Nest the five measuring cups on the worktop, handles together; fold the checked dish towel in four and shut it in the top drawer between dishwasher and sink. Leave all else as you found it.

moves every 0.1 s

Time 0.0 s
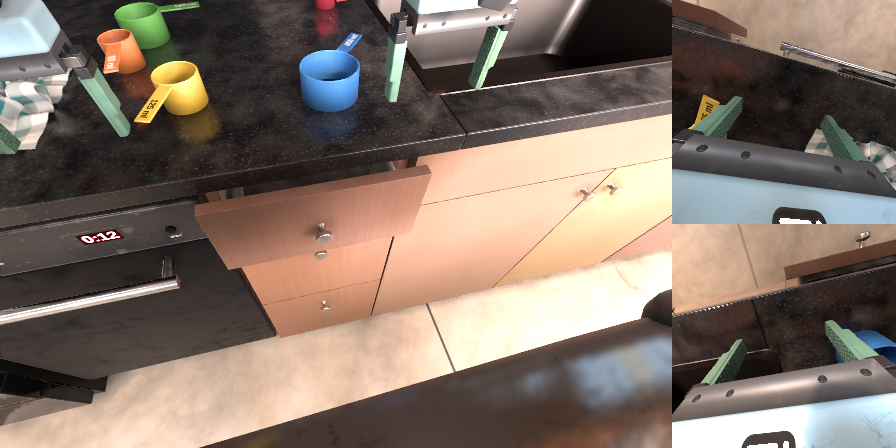C555 R534563344500600499403499476110e598519305 L423562323500600500403500476110e384519256 E486555

hold
R500498500 L500498500
R500493500e500506503 L500493500e500506502
R500486500e499507504 L500485500e500507504
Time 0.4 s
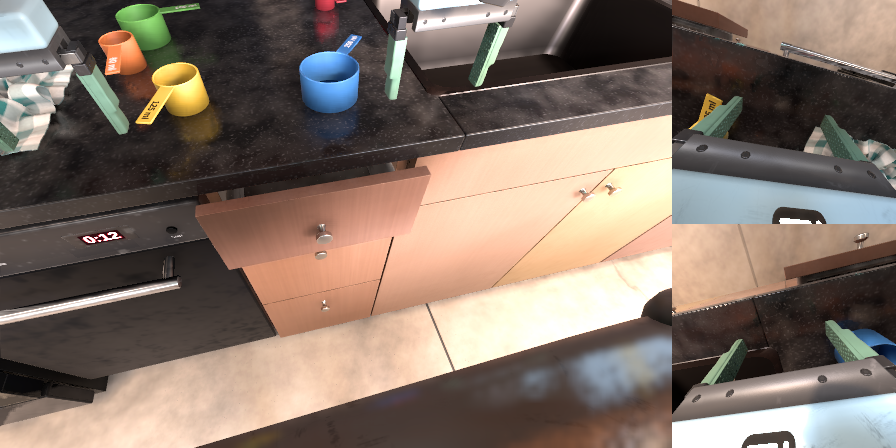C555 R534562345500600499403499476110e598521306 L423562323500600500403500476110e384522257 E486555

R500480500e498501503 L500480500e501501504
R500475499e496495502 L501475500501500500500e503494504
R500473499501500500500e495493502 L500473500e504492504
R500474500e496490501 L500474499e504490503
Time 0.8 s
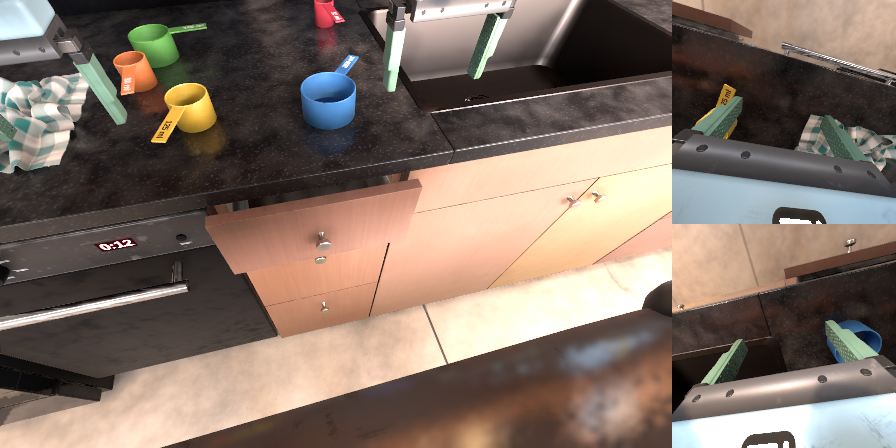C555 R533560347500600500403500476110e596529309 L422560325500600501403501476110e385530261 E486555

R500477500e497487500 L500477500e504487502
R500479500e496487500 L500479500e505486501
R500477500e496486500 L500477500e505486501
R499478500e496485499 L500478500e505485501
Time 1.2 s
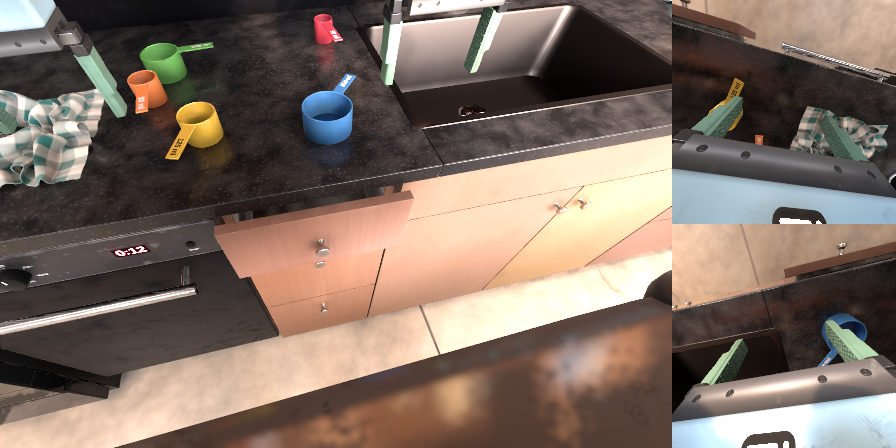C555 R533560350500600500403500476110e593533312 L421559328500600501403501476110e386534264 E486555

R500479500e496485499 L500479500e505485500
R500479500e497485498 L500478500e505485500
R500481500e497487498 L500481500e505487500
R500483500e496489498 L500483500e505488499
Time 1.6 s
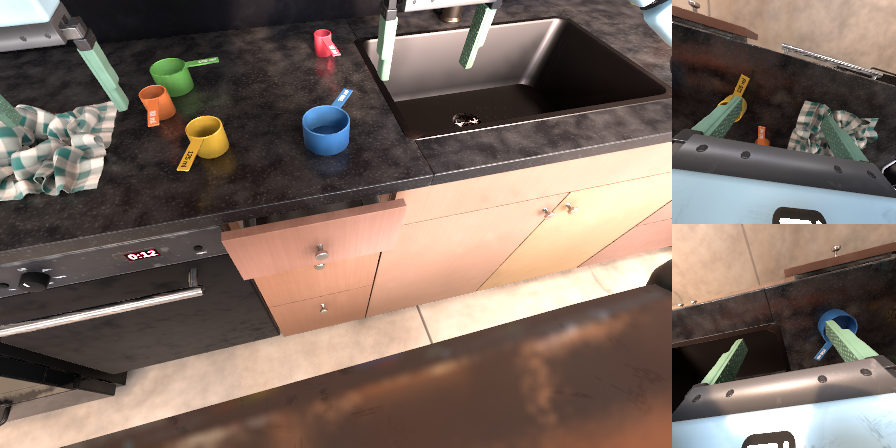C555 R532560353500600500403500476110e591536314 L421560331500600501403501476110e387536268 E486555

R500481500e496487497 L500482500e506486499
R500481500e496486496 L500482500e507486499
R500485500e495489496 L500485500e508489499
R500491500499500500500e495491495 L500491500e508491498
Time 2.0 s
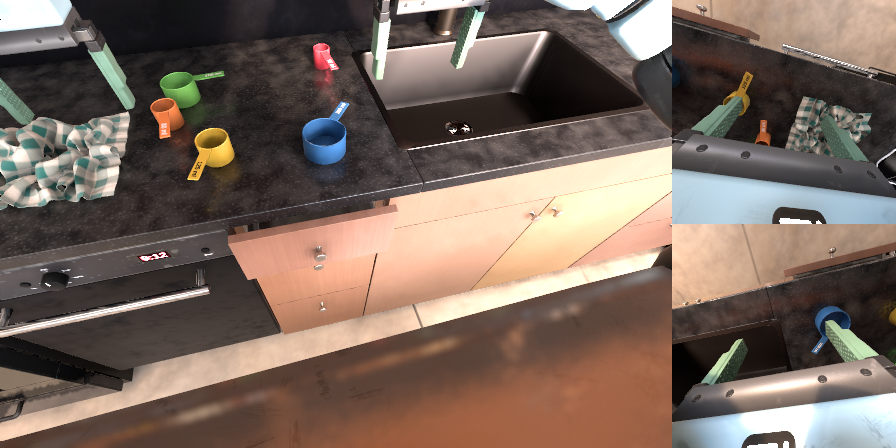C555 R531563358500600500403500476110e587541318 L419563336500600501403501476110e389541273 E486555

R500499500e496498496 L500499500499500500500e506497499
R500503501499500500500 L500503501e504502501
hold
hold
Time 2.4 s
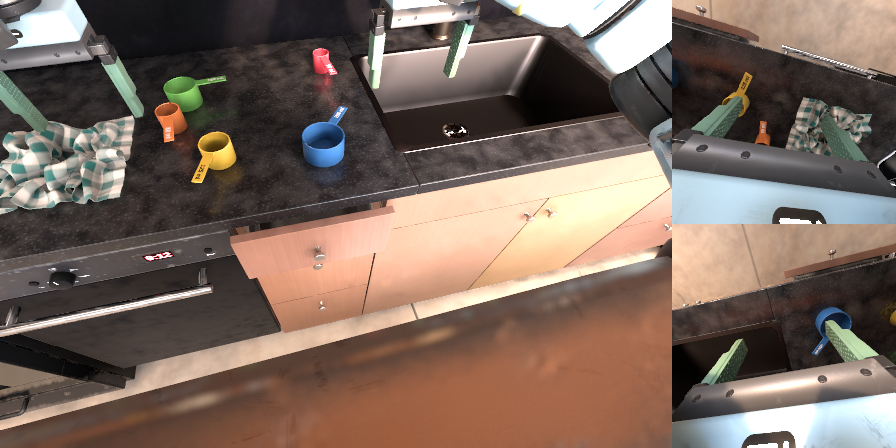C555 R530568360500600499403499476110e586544319 L419567338501600500403501476110e390544274 E486555

hold
hold
L500499500 E509493
E530478
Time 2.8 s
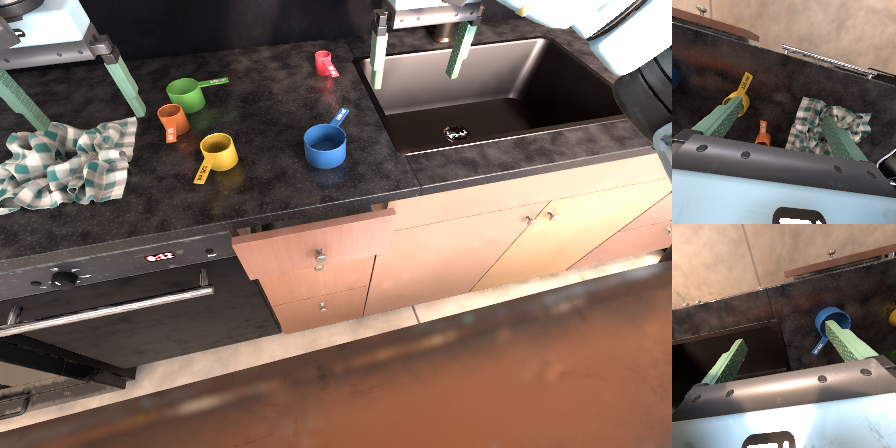C554 R532567360500600499403499478110e587544317 L421567340501600500403501478110e391544276 E487555

E551463
E558458
E544468
hold
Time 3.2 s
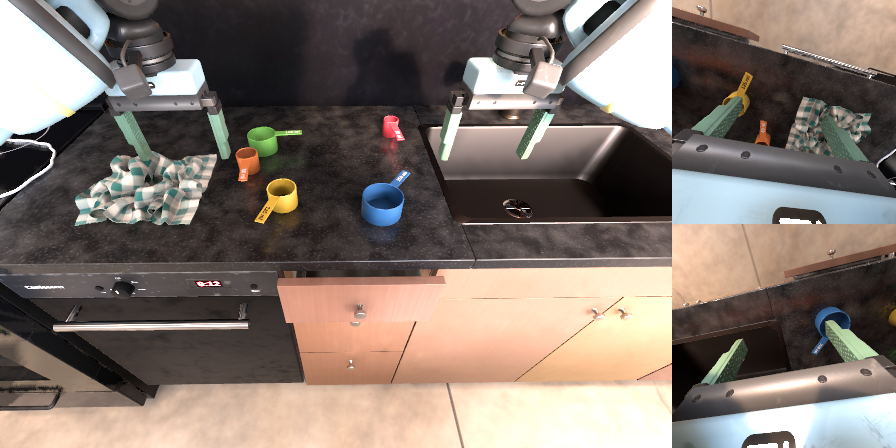C545 R559570348499600499400499499110e604547295 L445570352501600500400501499110e403547296 E499546

hold
hold
hold
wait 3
B503502501
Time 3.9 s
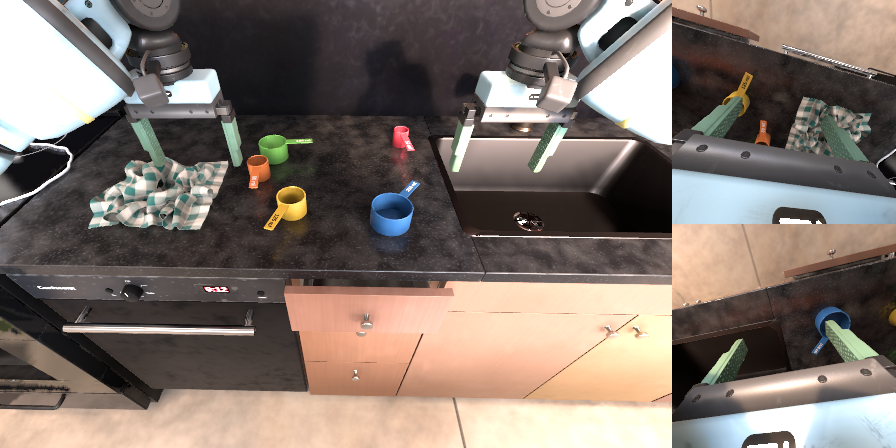C545 R561570347499600499400499501110e605547293 L448570353501600500400501501110e404548298 E500545

B508507503
B513512505
R497501502 B519517506
B525522508
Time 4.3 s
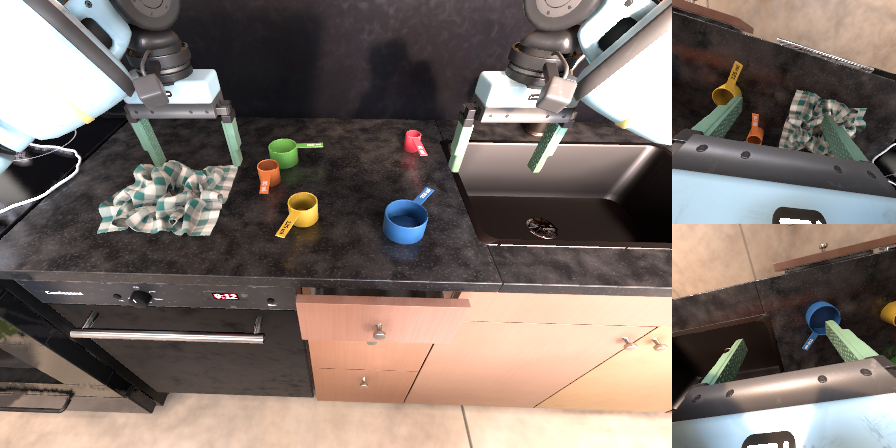C545 R561570347499600499400499501110e606547292 L448570353500600500400500501110e405548297 E500545

B530527510
B533530512
B536533513
B539535513
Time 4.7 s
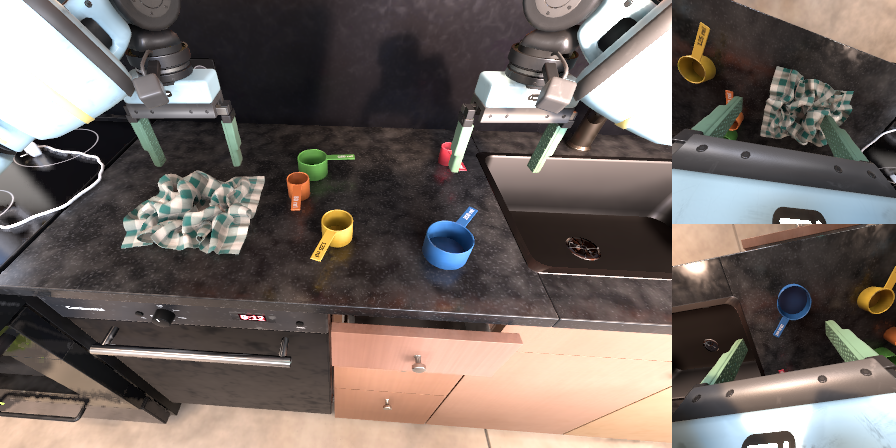C545 R561571347499600499400499501110e607547290 L448570353501600500400501501110e406548296 E500545

B541537514
B541537514
B542538515
B541537514
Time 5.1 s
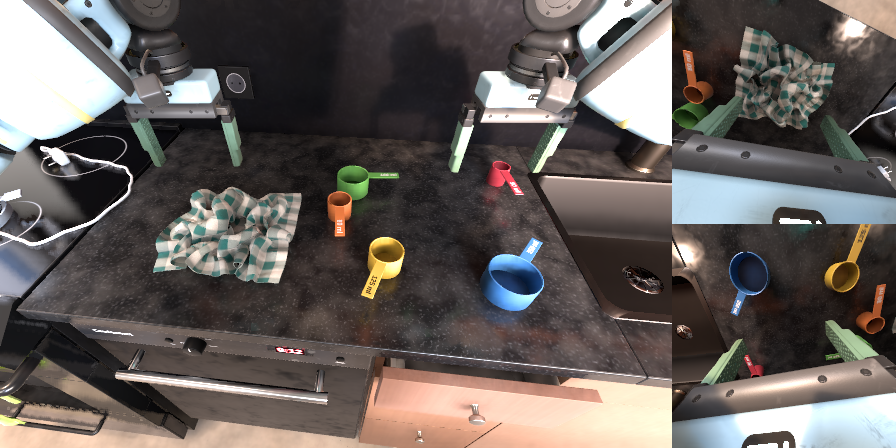C545 R561571347499600499400499501110e607547290 L448570353501600500400501501110e406548296 E500545

B539535514
B537533513
B533530512
B529526510
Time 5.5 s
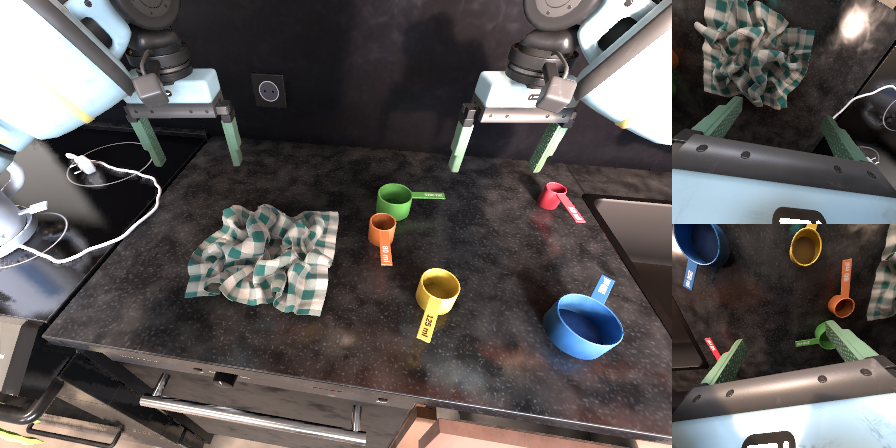C545 R561571347500600499400500501110e607547290 L448570353501600500400501501110e406547296 E500545

B525522508
B520518507
B514513505
B508508503
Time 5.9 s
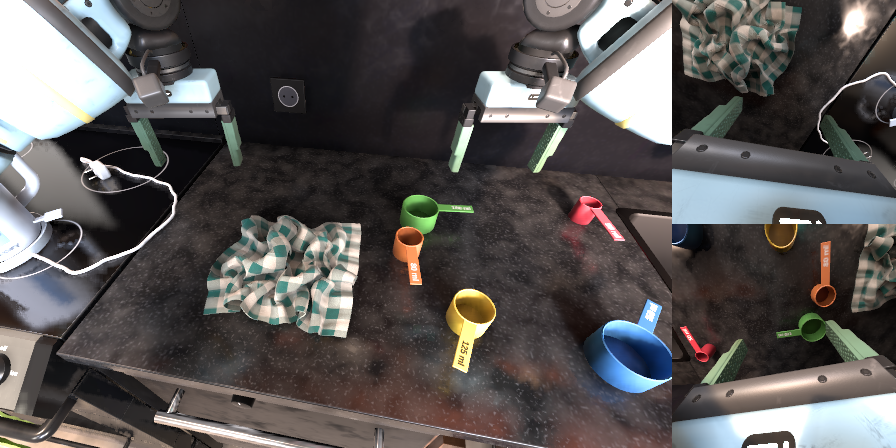C545 R561571347500600499400500501110e606547292 L448570353501600500400501501110e405548297 E500545

hold
hold
hold
hold
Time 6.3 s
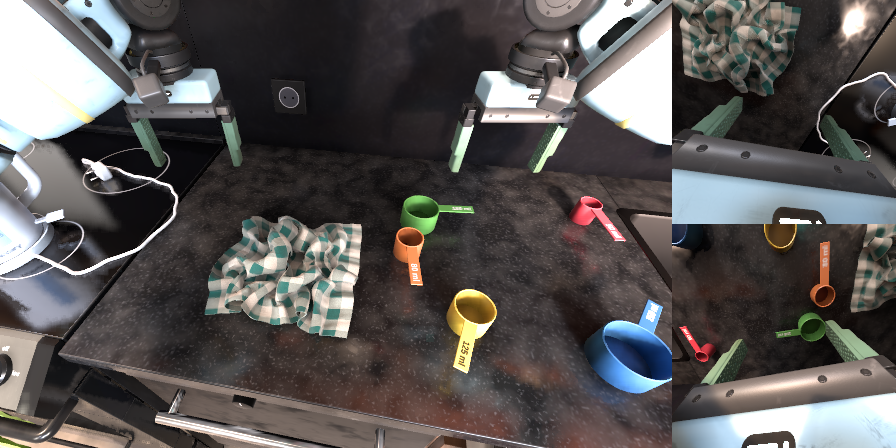C545 R561570347499600499400499501110e604547293 L448570353501600500400501501110e403548298 E500545

hold
hold
hold
hold
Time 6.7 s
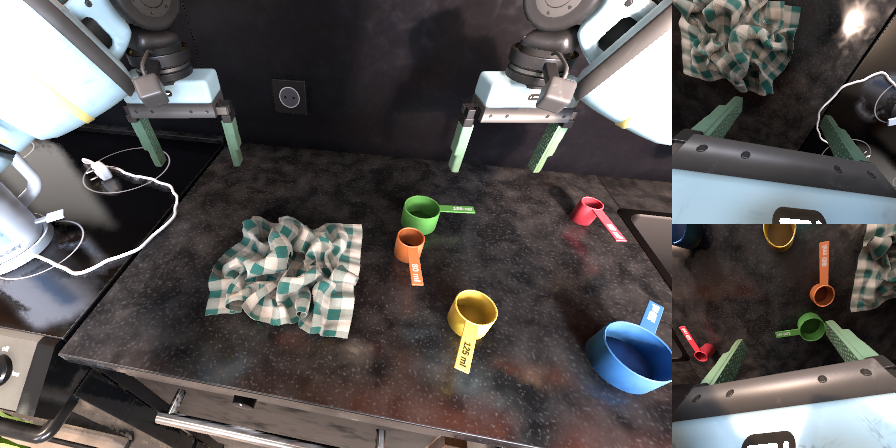C545 R561570347499600499400499501110e605547293 L448570353501600500400501501110e404548298 E500545

E497500
E481499
E460497
E449496
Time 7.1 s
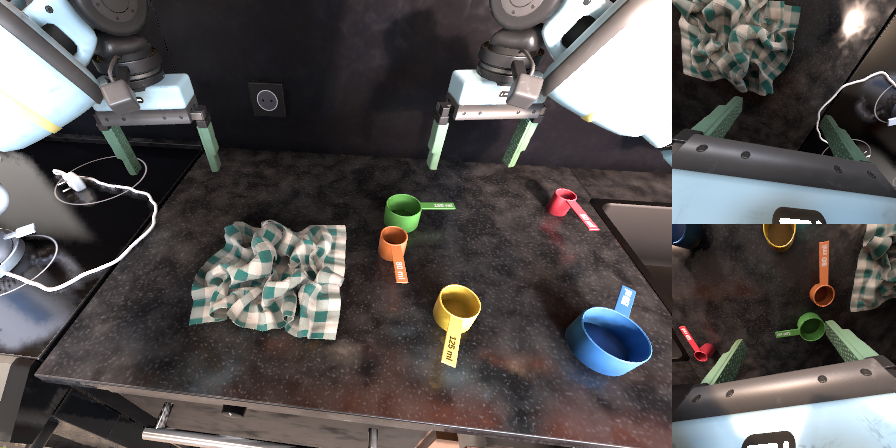C544 R550571352500600499400499491110e598547302 L436570348501600500400501491110e398548288 E495545

E459496
hold
hold
hold
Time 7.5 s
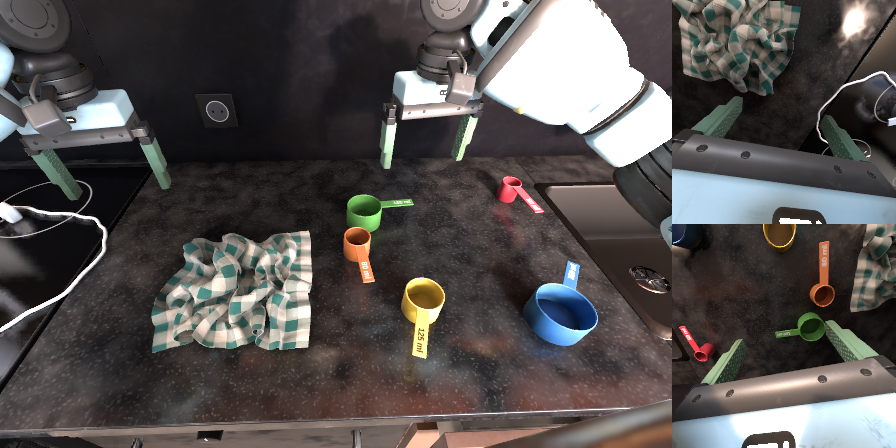C544 R536571357500600499402499480110e590548313 L423570340501600500402501480110e392548277 E488544

hold
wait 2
R507503503500500500496e507497498 L500501495500505500496e495497496
R516507506500500500488e514494495 L501503490500510500487e489494492
R526511508500501500500e521492492 L502504484500517500500e484492487
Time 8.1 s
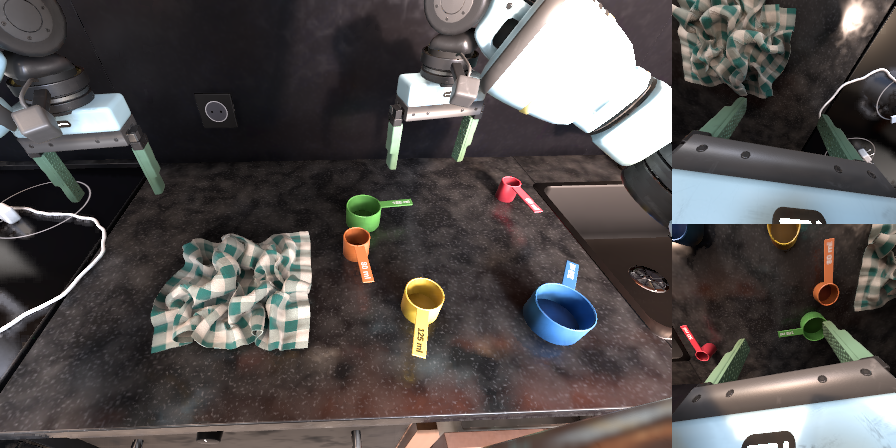C544 R539572358500600499402499480098e593546312 L424571338500600500401500487097e390547275 E488544

R532513511500501500491e524490490 L502505479500522500489e481490484
R538515513500501500500e525489488 L502505475500525500500e480488482
R540517514501501500491e523496489 L502507474500527500490e481488481
R542518515501502500500e520503490 L502506473500528500500e482487480
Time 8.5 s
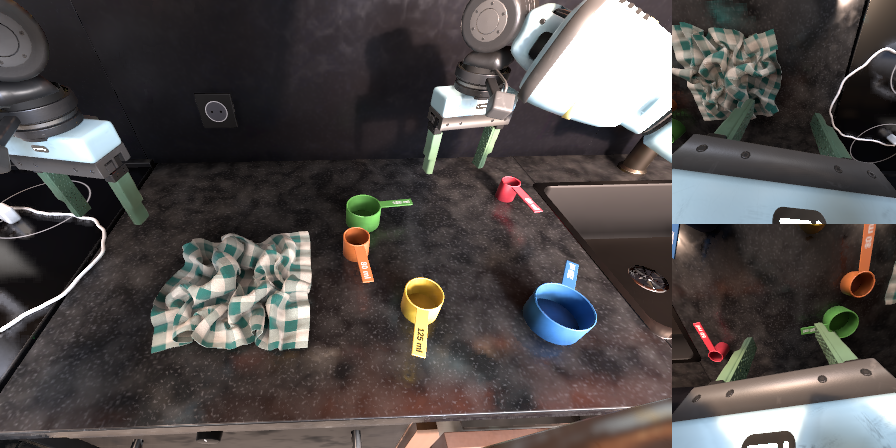C544 R554579363500600499402499482080e603543307 L424573328500600501403500523076e381542267 E488544

R542519515500502500490 L502507473499527500490e485493483
R543518515 L502506474499527500500e487500485
R542518515500501500491 L503507474499528500490e488505486
R543519515500501499500 L502507473500528500500e488505485
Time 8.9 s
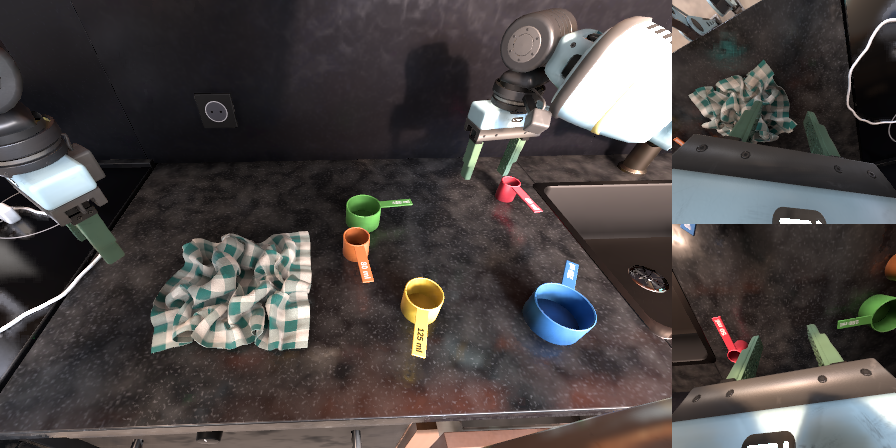C544 R572587369499600499401499484061e609546304 L425577316500600501420500561056e375541260 E488544

R542518515501501499491 L502507473500527500489
R542518514501502500500 L502506473499527500500
R540518514500502500492 L503506474499527500491
R539517514 L502506475499526500500
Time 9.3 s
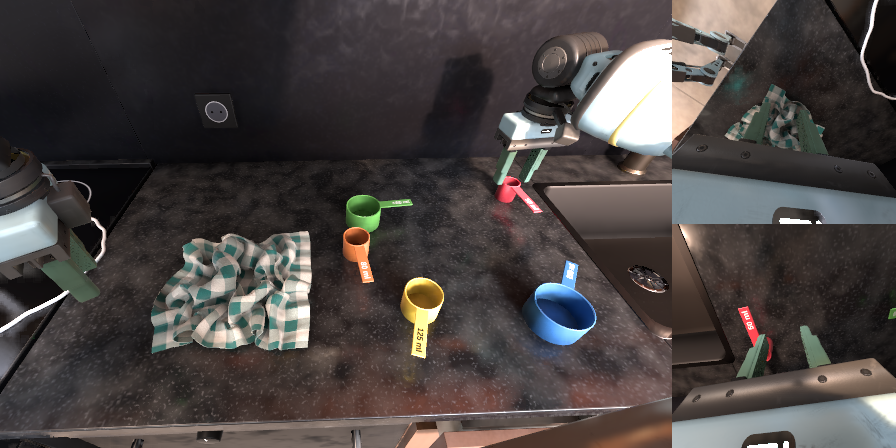C544 R590595375499600499401499486044e611549302 L426580305500600500451499587036e370544255 E488544

R535516512501501499496 L502506477500524499496
R527511509 L501505482500519499500
R519508507 L501503487500513500500
R510504504500500500500 L500502494499507500500
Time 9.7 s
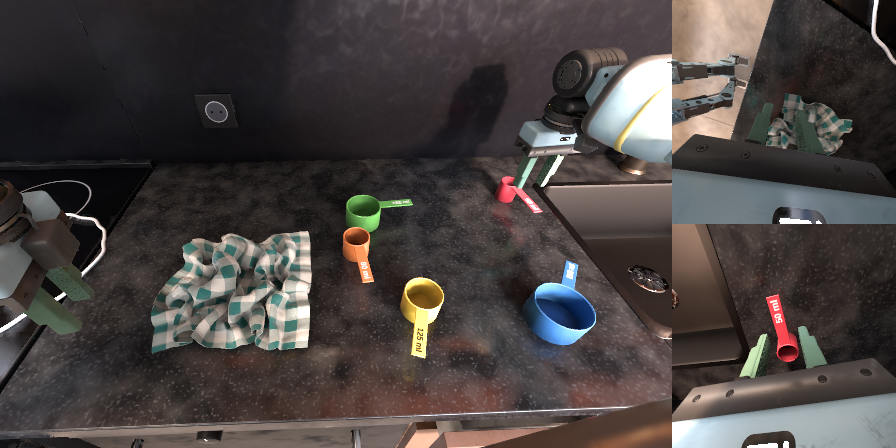C544 R603600380500600500401500487040e610550303 L427582297500600501478499598032e368545250 E488544

L500501499
L500500500500500500500
R500500500
R500500500
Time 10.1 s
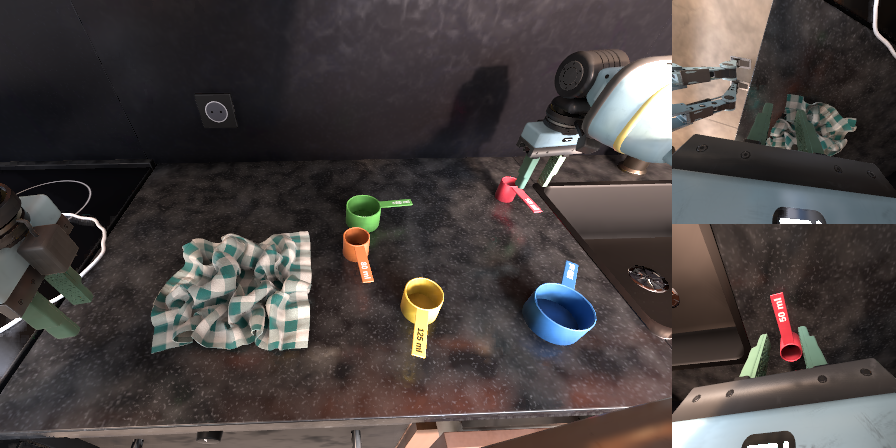C544 R604600380500600500401500487040e609551303 L427582296500600500480500598032e367546250 E488544

hold
hold
R499509500500500500495
R499518500500500500490
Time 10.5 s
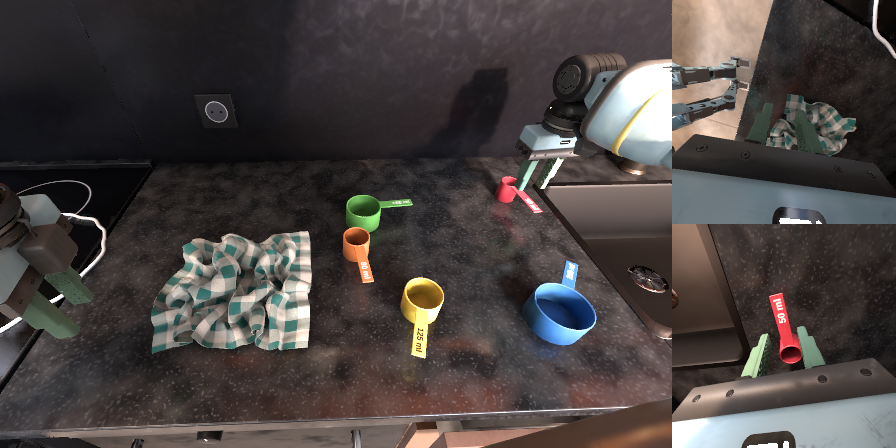C544 R603603380500600500401500487031e609551303 L427582296500600500480500598032e368545250 E488544

R499523500
R500521501
R500513501
R500504500500500500479
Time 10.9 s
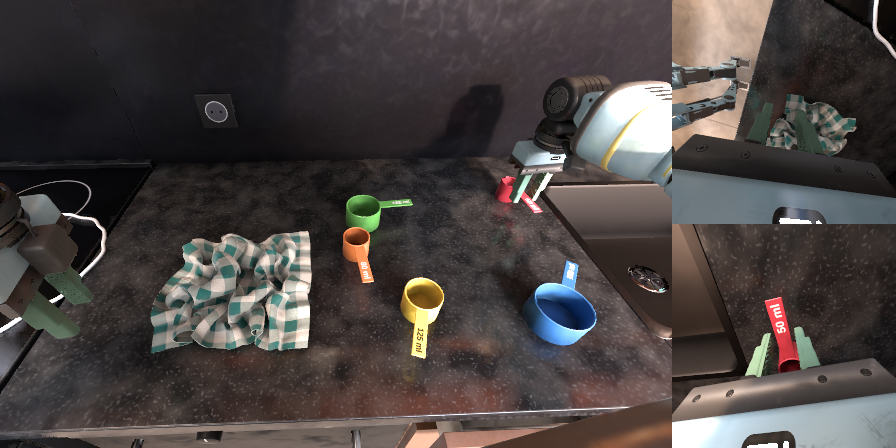C544 R603610380500600500401500487023e609555303 L427582296500600500480500598032e367546250 E488544

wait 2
R500500500
R500499500
R500491500
R500481500
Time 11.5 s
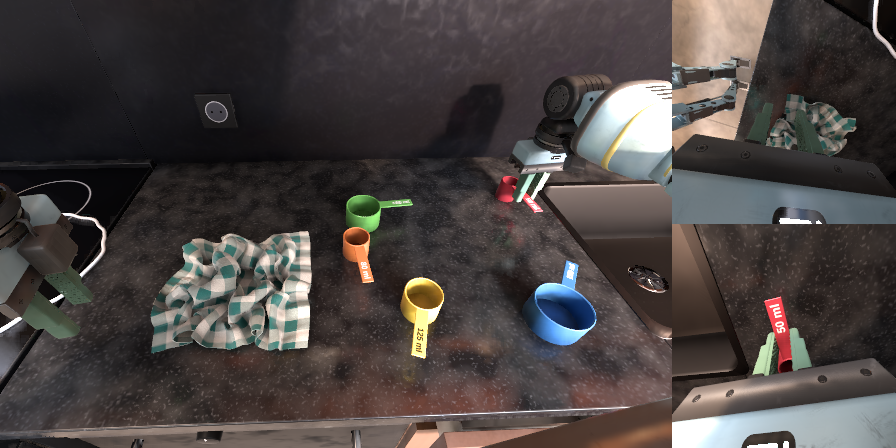C544 R603608380500600500401500487018e609554303 L427582296500600500480500598032e367546250 E488544

R500468500e501483501
R497461498e501480500 Le500497500
R484465490
R470476482
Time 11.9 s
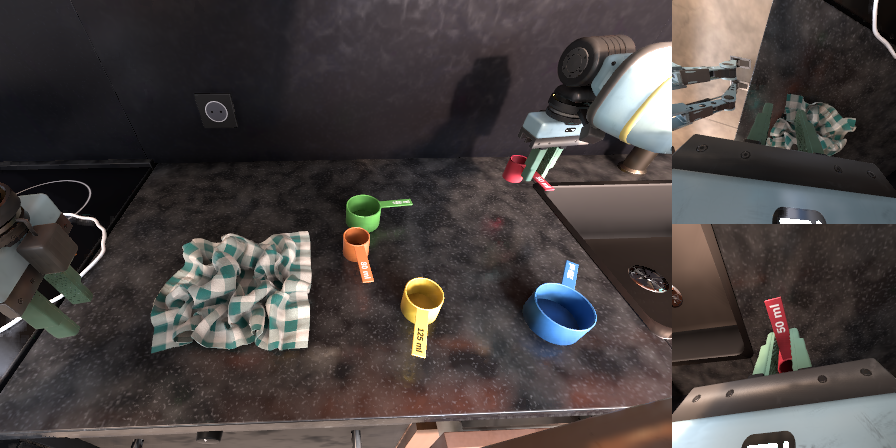C544 R600594378500600501401500487018e611548303 L427582296500600501480500598032e367545249 E488544

R460490476
R455496474
R453501473e507501494
R453501473
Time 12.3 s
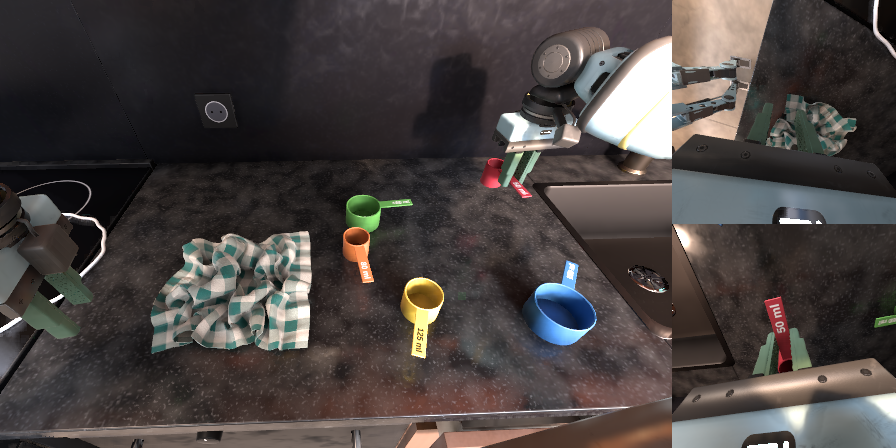C544 R582591368501600500401501487018e615548299 L427582296500600500480500598032e367545249 E488544

R454501473
R454501473
R453501473
R453500473
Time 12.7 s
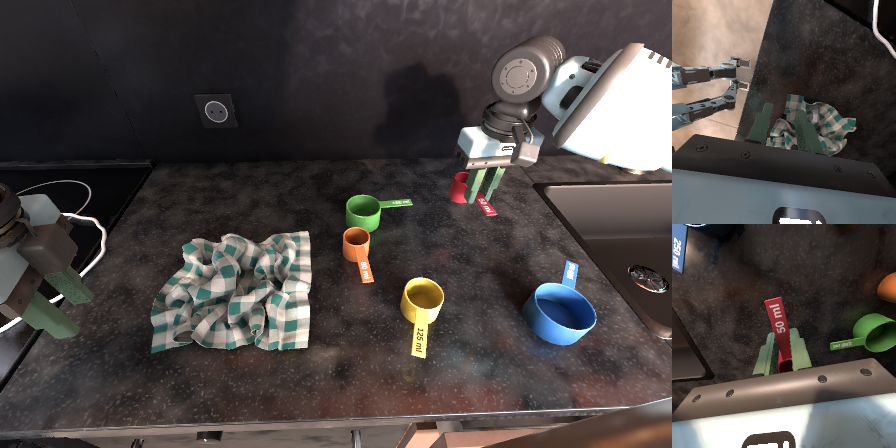C544 R562592356500600500401500487018e613549301 L427582296500600500480500598032e367545249 E488544

R454500473e487499509
R454500473e485498510
R454500473e482499511
R454500473
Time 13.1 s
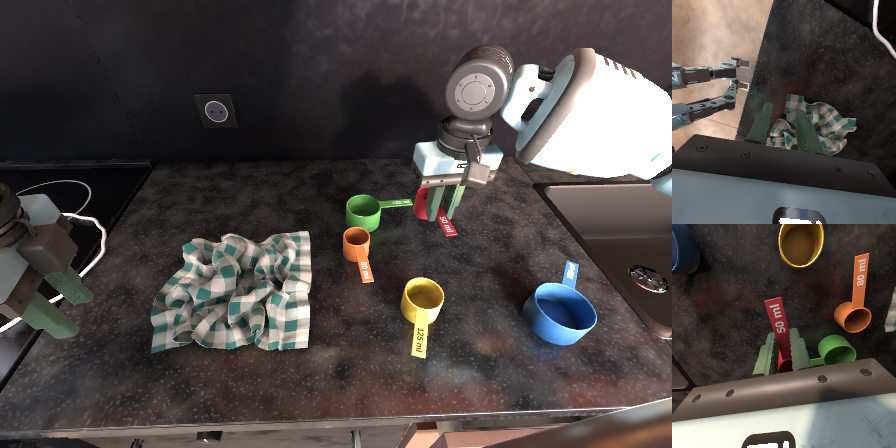C544 R542592345501600500401501487018e606549305 L427582296500600500480500598032e367545250 E488544

R456500474500500501500
R461501477
R469500482
R479500487
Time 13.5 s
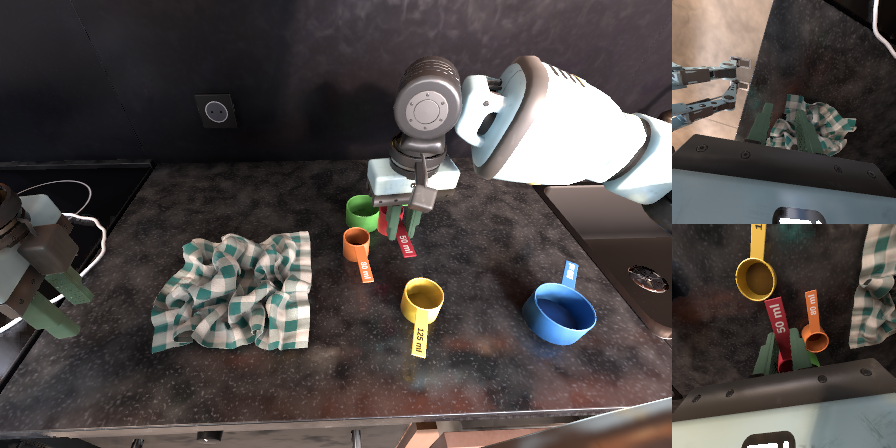C544 R526592335500600500401500487018e597550310 L427582296500600500480500598032e368545250 E488544

R489500493
hold
hold
hold
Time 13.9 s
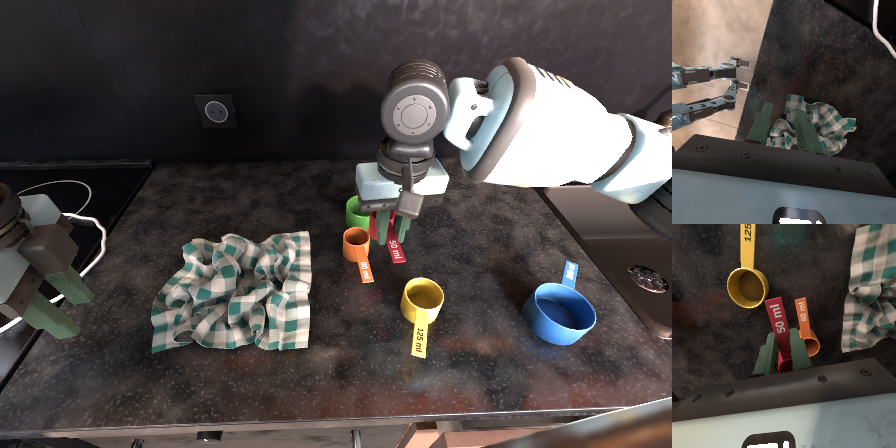C544 R523592333500600500401500487018e595550311 L427582296500600500480500598032e367545250 E488544

hold
R495501503
R489502506500499500500
R482503508
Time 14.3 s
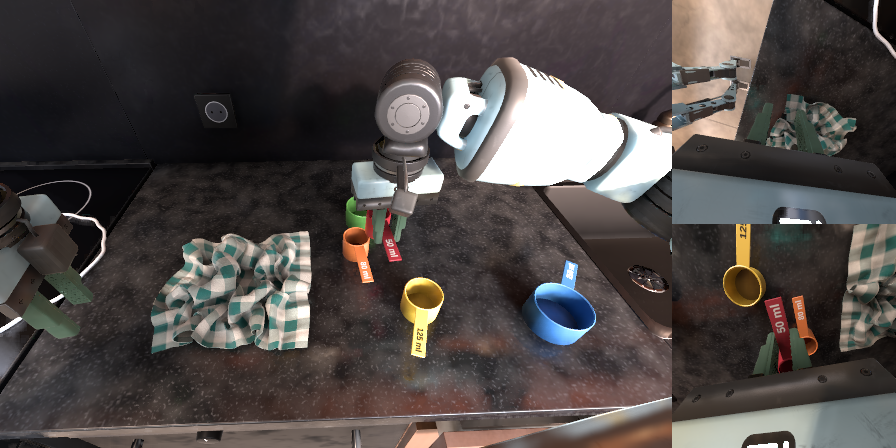C544 R521592335500600500401500487018e592550312 L427582296500600500480500598032e367545250 E488544

R479503509
R480503508e481497506
R485503506
R494503503
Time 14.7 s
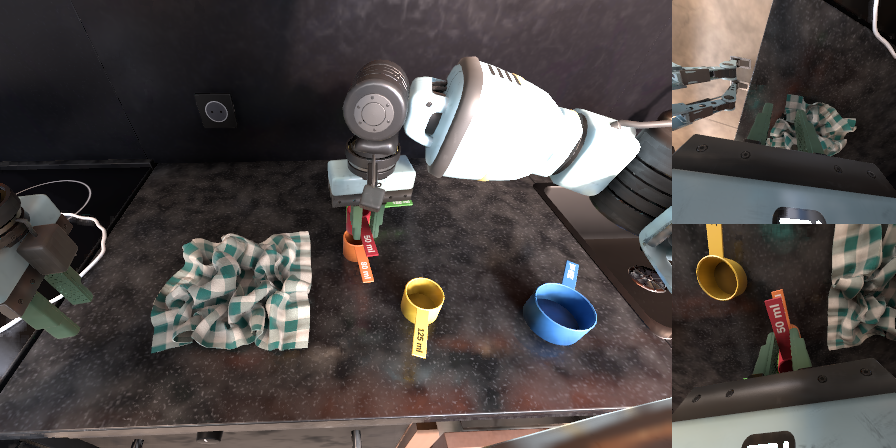C544 R513593338500600500401500486018e585550314 L427582296500600500480500598032e368545249 E488544

R501506500
R503509499
R502512499
R501518500
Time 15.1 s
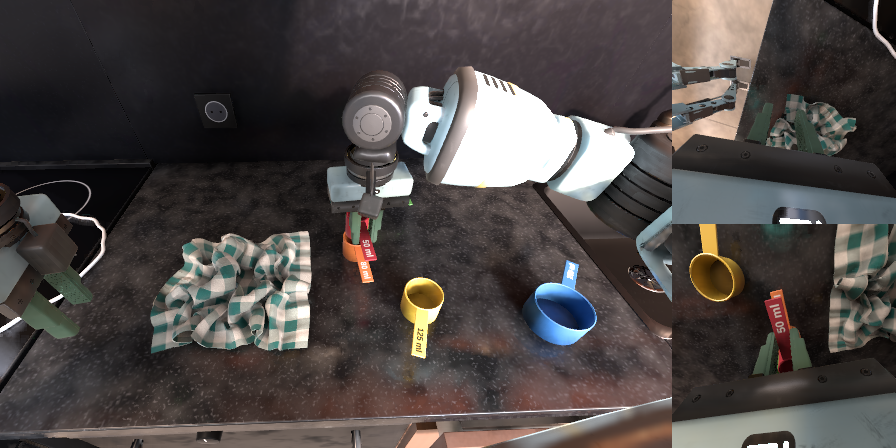C544 R513597338500600500401500486018e585551314 L427582296500600500480500598032e367545249 E488544

R500524500
R500523500
R500519500
R500511500
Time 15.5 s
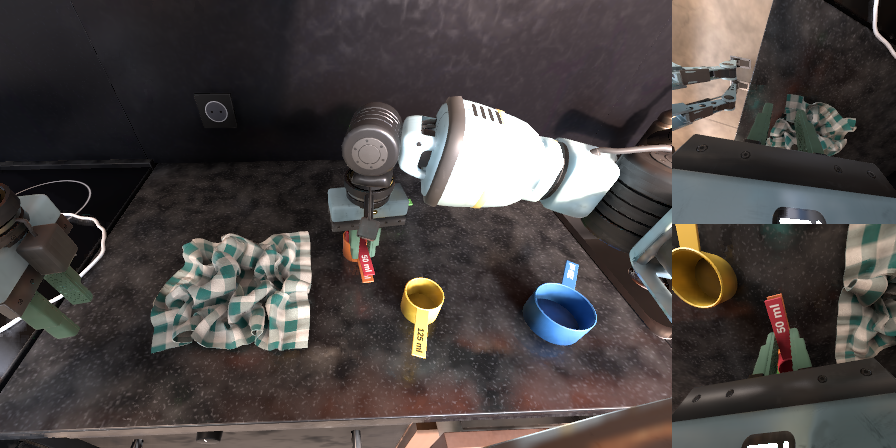C544 R513606338500600500401500486018e586556314 L427582296500600500480500598032e367545249 E488544

R500504500500500500510
R500502500
R500505500500500500504
R500506499
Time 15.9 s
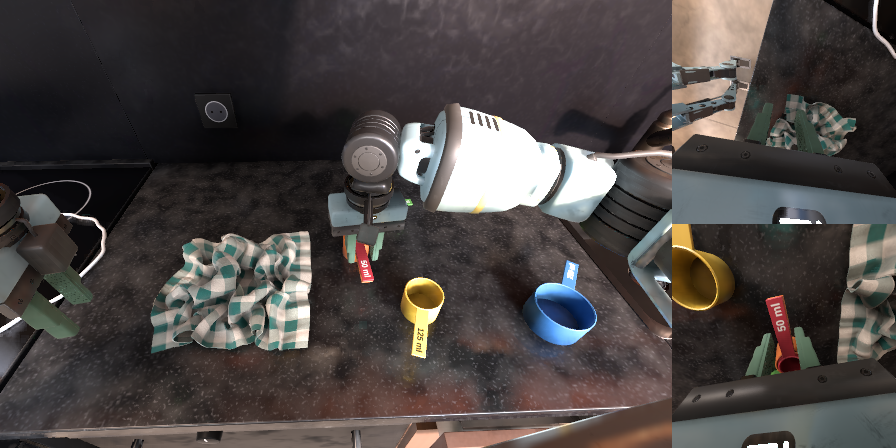C544 R513608338500600500401500486030e586557314 L427582296500600500480500598032e367545249 E488544

R500506499
hold
hold
R500500500500500500479
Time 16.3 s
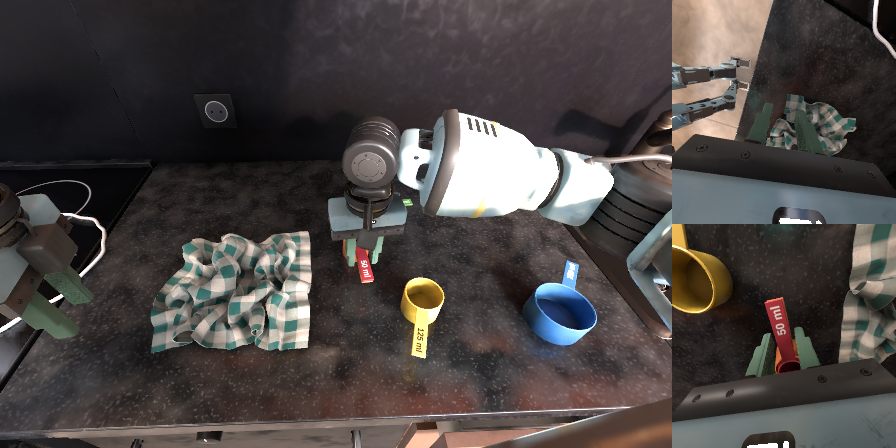C544 R513610338500600500401500486030e586558313 L427582296500600500480500598032e367545249 E488544

hold
hold
hold
R500498500
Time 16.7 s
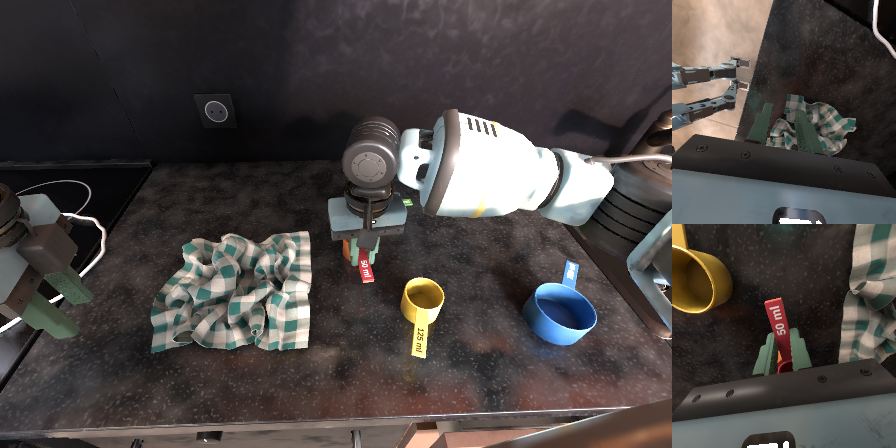C544 R513610337500600500401500486018e586558313 L427582296500600500480500598032e367545249 E488544

R500491500
R500481500
R500469500e500482502
R500462497500501500500
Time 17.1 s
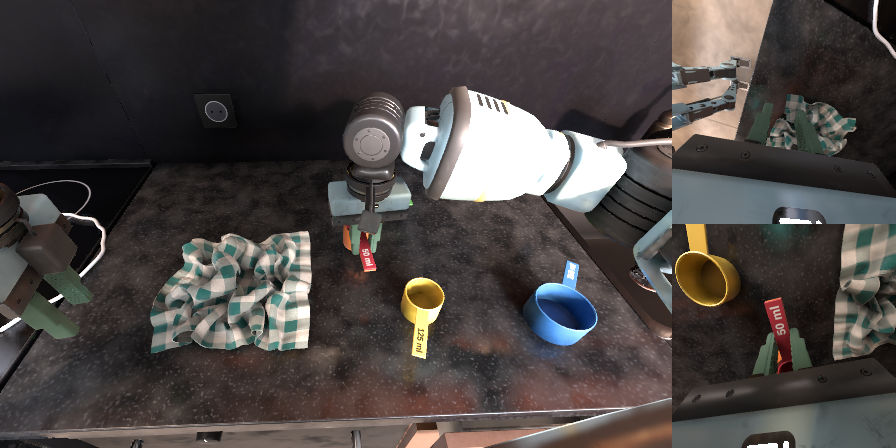C544 R513600337500600500401500487018e586554314 L427581296500600500480500598032e367545249 E488544

R501466484500506500500 L500500500
R501476469500512500500
R501488458500516500500
R501496454500517500500
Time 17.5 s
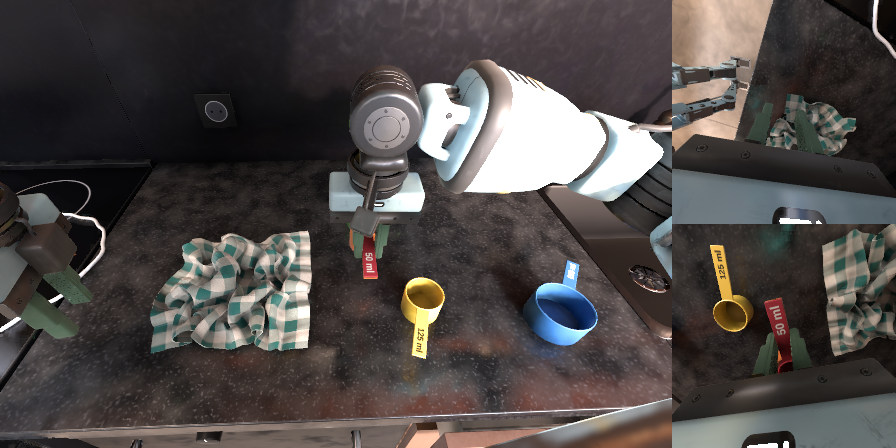C544 R514591323500600501400500505018e588549313 L427581296500600500480500598032e367545249 E488544

R501501455500517500500e506499498
R501501460499515500500e503498499
R501501468499512500500e501499500
R501502478499509500500
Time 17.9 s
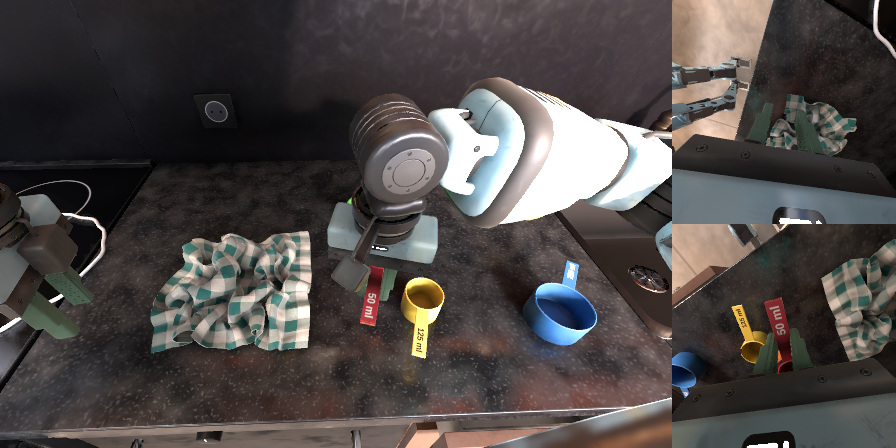C544 R514592308500600500403500525018e589549313 L427582296500600500480500598032e367545249 E488544

R500500488
hold
hold
hold
hold
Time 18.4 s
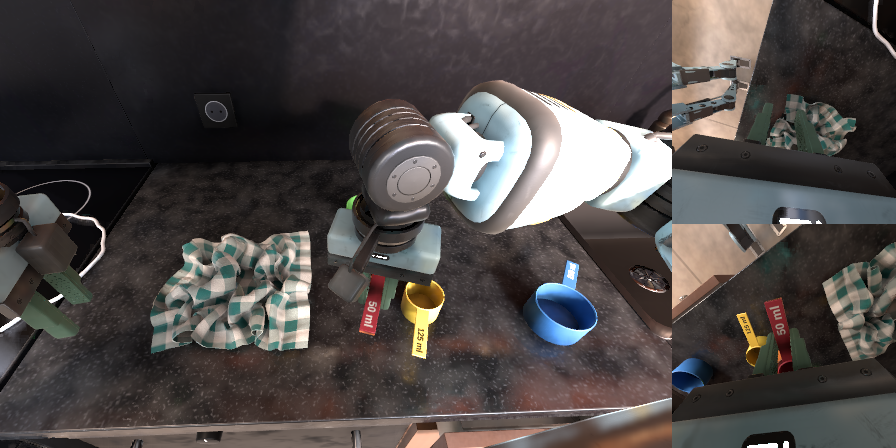C544 R514592306500600500404500527018e589549313 L427581296500600500480500598032e367545249 E488544

R506500501
R514501501
R523502501500501501500
R529502501
